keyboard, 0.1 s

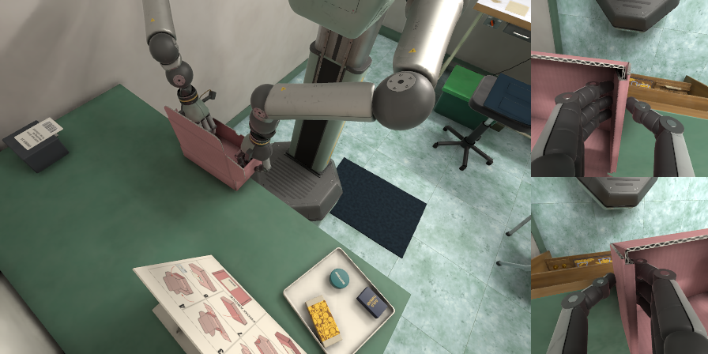R -165 775 667, 20 97 -14, 77 -24 -60, 5, tips 0 -13 145, 23 10 147, 0 10 147, -23 11 146. L 10 760 536, -10 99 7, 81 12 -57, 15, tips 0 16 143, 23 -16 146, 0 -17 146, -23 -17 145. Base. Camera 1577, 6 84 54, 100 -7 0

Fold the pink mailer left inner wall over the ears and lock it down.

R> x5 L> d1 i1 j2 x15 thumb 0 0 1 index 0 2 0 middle 0 2 0 ring 0 2 0
